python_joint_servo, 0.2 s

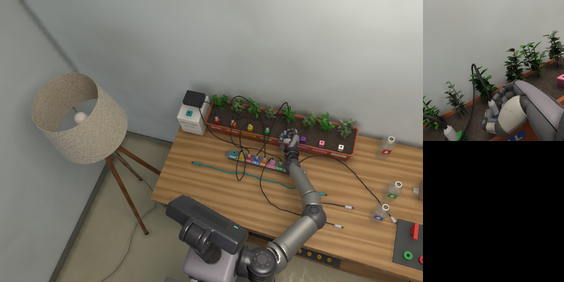R joints 72 34 79 66 -33 22 23, 715 -85 937, 57 76 -31, 80 -60 0, 11, tips 14 23 91, 14 56 91, 5 36 63, -8 34 55. Torso joints 819. Base. Camera -73 -231 2460, 38 27 -89, 33 -93 -15
arm.servo_j([1.248, 0.590, 1.378, 1.153, -0.584, 0.387, 0.405])
arm.gripper.move(0.011)
arm.move_thumb(0.014, 0.023, 0.091)
arm.move_index(0.014, 0.056, 0.091)
arm.move_middle(0.005, 0.036, 0.063)
arm.move_ring(-0.008, 0.034, 0.055)
torso.move(0.819)
base.move(0.000, 0.000, 0.000)

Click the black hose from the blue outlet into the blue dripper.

arm.servo_j([1.314, 0.600, 1.318, 1.183, -0.470, 0.385, 0.342])
arm.gripper.move(0.009)
arm.move_thumb(0.015, 0.023, 0.091)
arm.move_index(0.015, 0.055, 0.091)
arm.move_ring(-0.008, 0.034, 0.056)
